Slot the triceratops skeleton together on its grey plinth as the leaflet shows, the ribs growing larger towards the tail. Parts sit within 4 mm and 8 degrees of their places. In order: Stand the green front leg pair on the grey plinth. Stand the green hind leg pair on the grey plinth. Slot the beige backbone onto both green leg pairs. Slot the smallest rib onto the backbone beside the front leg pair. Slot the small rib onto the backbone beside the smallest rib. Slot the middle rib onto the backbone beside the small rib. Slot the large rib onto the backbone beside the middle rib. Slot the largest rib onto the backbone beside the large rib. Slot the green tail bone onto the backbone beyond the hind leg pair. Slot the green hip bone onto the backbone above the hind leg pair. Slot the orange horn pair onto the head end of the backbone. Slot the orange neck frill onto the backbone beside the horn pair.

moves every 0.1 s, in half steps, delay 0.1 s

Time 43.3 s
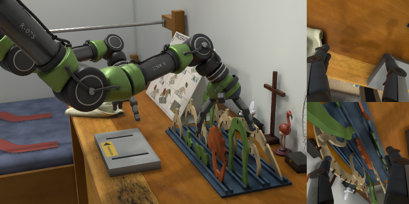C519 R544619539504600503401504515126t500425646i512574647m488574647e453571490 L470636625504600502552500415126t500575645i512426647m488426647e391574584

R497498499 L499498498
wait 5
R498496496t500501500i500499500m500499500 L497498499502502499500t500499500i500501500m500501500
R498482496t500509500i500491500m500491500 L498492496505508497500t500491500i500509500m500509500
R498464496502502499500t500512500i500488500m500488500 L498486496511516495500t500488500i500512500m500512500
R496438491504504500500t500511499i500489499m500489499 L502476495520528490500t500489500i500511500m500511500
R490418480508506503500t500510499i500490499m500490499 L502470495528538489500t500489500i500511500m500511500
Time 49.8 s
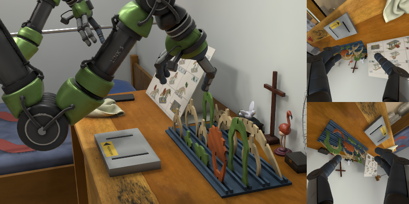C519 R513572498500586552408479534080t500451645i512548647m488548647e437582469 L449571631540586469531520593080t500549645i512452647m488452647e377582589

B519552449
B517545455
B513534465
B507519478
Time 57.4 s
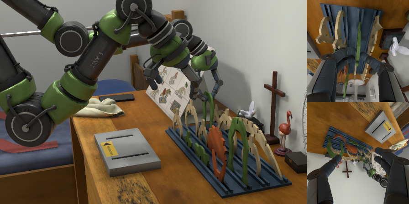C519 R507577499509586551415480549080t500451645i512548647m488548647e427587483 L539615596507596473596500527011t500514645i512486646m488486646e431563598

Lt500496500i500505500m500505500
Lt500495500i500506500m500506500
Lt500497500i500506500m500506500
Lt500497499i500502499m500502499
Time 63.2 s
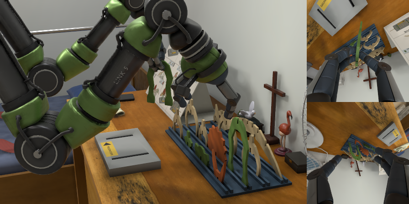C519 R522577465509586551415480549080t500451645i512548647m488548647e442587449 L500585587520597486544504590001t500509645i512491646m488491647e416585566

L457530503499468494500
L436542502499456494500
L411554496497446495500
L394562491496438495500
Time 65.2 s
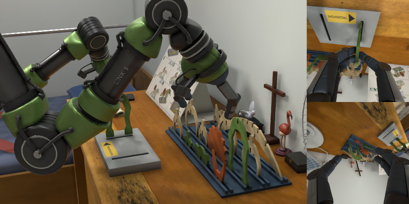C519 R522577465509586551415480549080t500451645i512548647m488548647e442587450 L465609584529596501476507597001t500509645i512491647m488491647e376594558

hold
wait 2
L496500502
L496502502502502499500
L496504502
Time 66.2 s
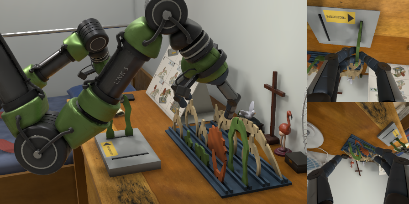C519 R522577465509586551415480549080t500451645i512548647m488548647e442587450 L465611584529596501477506597001t500509645i512491647m488491647e376594558

L498516501
L496518500
L496520500
L496518500
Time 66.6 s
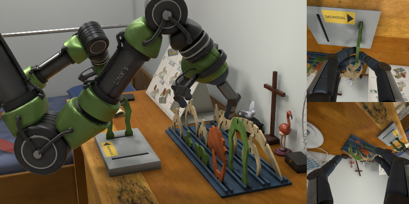C519 R522577465509586551415480549080t500451645i512548647m488548647e442587450 L465613584529596501476506597001t500509645i512491647m488491647e375594558

L498516501
L498512501
hold
L498504501
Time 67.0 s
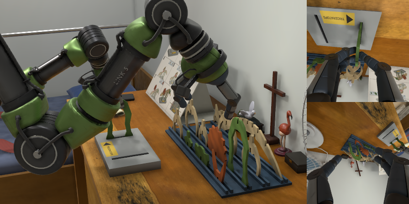C519 R522577465509586551415480549080t500451645i512548647m488548647e442587450 L465615584529596501476506597001t500509645i512491646m488491647e373593558

L498502501
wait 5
Lt500494497i500505498m500506497
Lt500499500i500501500m500501500
Lt500502500i500498500m500499500
Lt500503500i500497500m500497500
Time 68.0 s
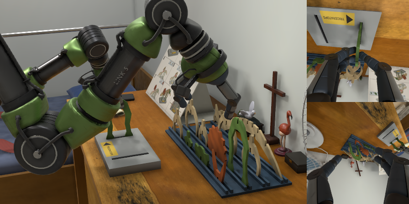C519 R522577465509586551415480549080t500451645i512548647m488548647e442587450 L465615584529596501476506597003t500510646i512489647m488490647e373594558

Lt500504500i500496500m500496500
Lt500505500i500495500m500495500
Li500497500
hold
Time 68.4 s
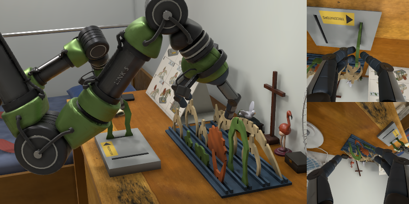C519 R522577465509586551415480549080t500451645i512548647m488548647e442587450 L465616584529596501476506597012t500515645i512485647m488486647e373594558

hold
hold
L498490501
L498474501
L500458500
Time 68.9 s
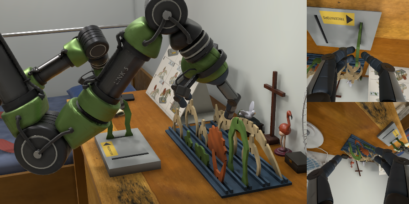C519 R522577465509586551415480549080t500451645i512548647m488548647e442587449 L465615584529596501476506597014t500516645i512485647m488485647e373594558

L499448498
L509440491498508496500t500503500i500497500m500497500
L525432479498522492500
L554432461498540486500
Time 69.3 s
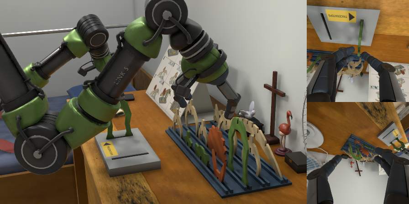C519 R522577465509586551415480549080t500451645i512548647m488548647e442587450 L466606584530595500479507597017t500518645i512483647m488483647e377594558

L583444442498556481500
L605458427497566479500
L616474418495570480500
L621484410494572483500
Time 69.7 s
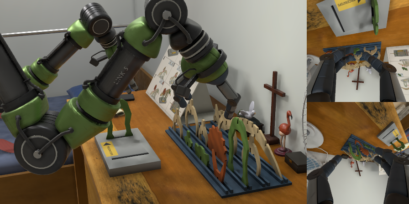C519 R522577465509586551415480549080t500451645i512548647m488548647e442587450 L481597574537592488511508599020t500519645i512482647m488482647e385593559

L622492408494570483500
L620496404492566484500
L619500402490564485500
L619500402491562486500
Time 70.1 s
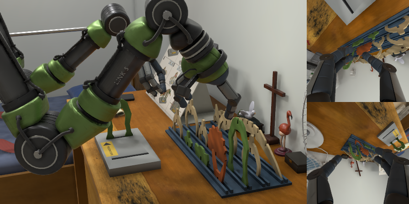C519 R522577465509586551415480549080t500451645i512548647m488548647e442587450 L502596558536588470550509586020t500519645i512482647m488482647e398591559

L619498401491560486500
L618498399489558486500
L618496399488556484500
L613494399488554484500
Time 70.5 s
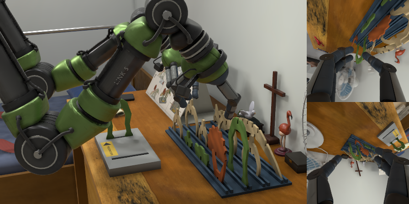C519 R522577465509586551415480549080t500451645i512548647m488548647e442587450 L522595540529584453577509563020t500519645i512482647m488482647e413586557

L610492400488550484500
L598494408488544484500
L583498422489534486500
L562508439491524486500
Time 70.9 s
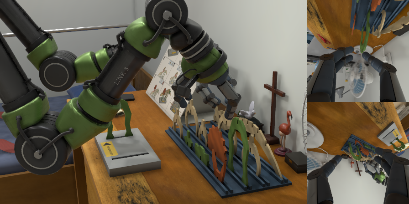C519 R522577465509586551415480549080t500451645i512548647m488548647e442587450 L540594523520578441593504537020t500519645i512482647m488482647e429578555

L542518458493516490500
L524522475497510493500
hold
L501506497
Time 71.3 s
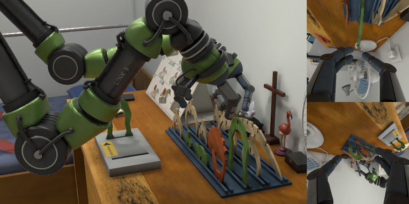C519 R522577465509586551415480549080t500451645i512548647m488548647e442587449 L548597516518575436596501528020t500519645i512482647m488482647e436573554

L498500501499500498500
hold
hold
hold
hold
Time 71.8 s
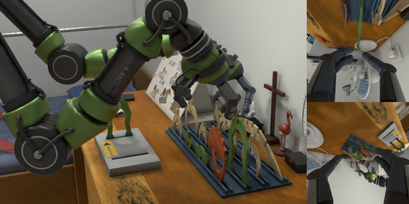C519 R522577465509586551415480549080t500451645i512548647m488548647e442587449 L548598516518575436596500527020t500519645i512482647m488482647e436572553

hold
hold
L495498503
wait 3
L498512501
L498524501t500497500i500504500m500504500
L498536501t500496499i500503499m500504499
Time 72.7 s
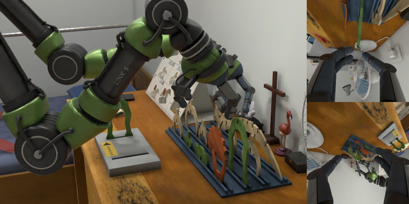C519 R522577465509586551415480549080t500451645i512548647m488548647e442587449 L548599516518575436596500527020t500519645i512482647m488482647e436573554

L496540502497500499500t500497500i500503500
L496540502t500496499i500503499m500504499
L496536502t500501500i500499500m500500501
L496524502t500500501i500500501m500500501
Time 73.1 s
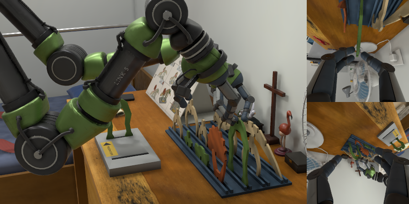C519 R522577465509586551415480549080t500451645i512548647m488548647e442587449 L548604516518574435596500527012t500515645i512485646m488486646e435573554

Li500500501m500499500
hold
Lt500496500i500505500m500505500
Lt500494499i500506499m500505500
